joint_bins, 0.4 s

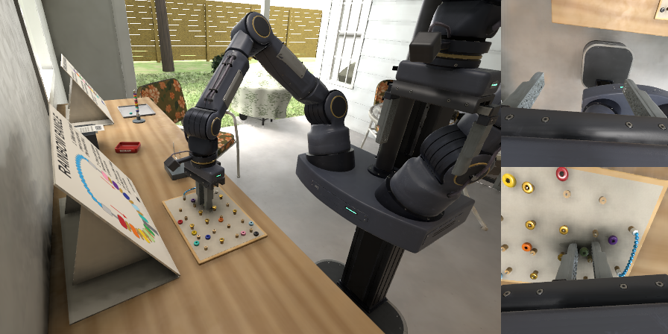R joints 3 47 14 89 -39 54 18, 523 -153 22, 0 0 -100, 25 -97 0, 19. L joints -25 -4 -11 100 -20 90 15, 341 244 305, 0 0 -100, 0 -100 0, 110. Torso joints 527. Base. Camera 765 431 466, -49 -74 -47, -85 53 5

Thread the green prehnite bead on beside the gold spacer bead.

128 128 128 128 128 128 128 0 128 128 128 128 128 128 128 255 128 128 128 128
